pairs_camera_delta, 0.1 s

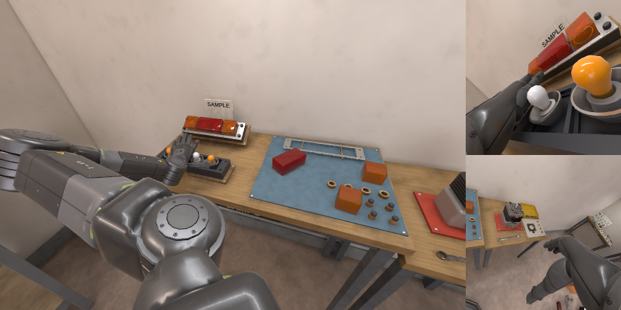R 404 91 73, 8 80 60, 93 -27 25, 96, tips 15 -12 123, 21 106 124, 4 106 125, -13 107 122, -28 104 102. L -180 17 802, 1 34 94, 12 93 -34, 29, tips 56 -104 74, 26 -143 97, 4 -153 102, -17 -145 97, -39 -120 89. Base. Head 69 36. Camera 484, -8 -79 -60

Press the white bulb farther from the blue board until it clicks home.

R: position x=-1 y=-1 z=+0 rotation rx=+0.0 ry=+0.0 rz=+0.0 | L: position x=+0 y=+12 z=+8 rotation rx=+0.3 ry=+0.2 rz=-0.3 thumb thumb_x=+0 thumb_y=+0 thumb_z=+0 index index_x=+0 index_y=+0 index_z=+0 middle middle_x=+0 middle_y=+0 middle_z=+0 little little_x=+0 little_y=-3 little_z=-3 | base forward=+0 left=+0 turn_left=+0.0
